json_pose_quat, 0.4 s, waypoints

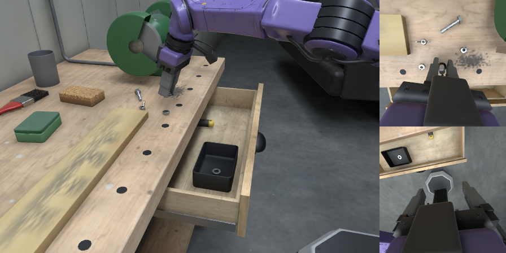R 470 -139 386, 0 0 -100, 0 -100 0, 94. L 715 81 203, 30 -5 -95, -17 -99 0, 22. Camera 461 804 516, 22 -84 -49, -97 -25 -1
{"right": {"position": [0.470, -0.139, 0.386], "rotation": [0.001, -1.000, 0.001, 0.000], "gripper": 0.094}, "left": {"position": [0.715, 0.081, 0.203], "rotation": [0.013, 0.985, -0.083, 0.153], "gripper": 0.022}}

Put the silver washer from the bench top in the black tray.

{"right": {"position": [0.469, -0.139, 0.387], "rotation": [0.001, -1.000, 0.001, -0.001]}, "left": {"position": [0.617, 0.115, 0.225], "rotation": [0.011, 0.990, -0.076, 0.120], "gripper": 0.000}}
